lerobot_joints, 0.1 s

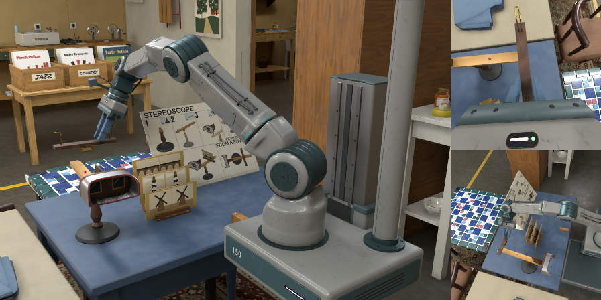R joints 67 49 -27 62 50 73 82, 269 -653 237, 46 -6 -89, -5 -100 4, 23. Torso joints 529. Base. Camera 761 741 644, -54 -78 -30, -82 57 0
{"j1.pos": 67.4, "j2.pos": 49.4, "j3.pos": -26.8, "j4.pos": 61.6, "j5.pos": 50.0, "j6.pos": 72.6, "j7.pos": 81.7, "grip.pos": 21, "t1.pos": 529.0, "forward.pos": 0.0, "left.pos": 0.0, "turn_left.pos": 0.0}

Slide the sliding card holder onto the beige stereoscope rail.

{"j1.pos": 68.2, "j2.pos": 57.4, "j3.pos": -26.3, "j4.pos": 49.1, "j5.pos": 50.5, "j6.pos": 73.9, "j7.pos": 87.2, "grip.pos": 0, "t1.pos": 529.0, "forward.pos": -0.1, "left.pos": 0.0, "turn_left.pos": 0.0}
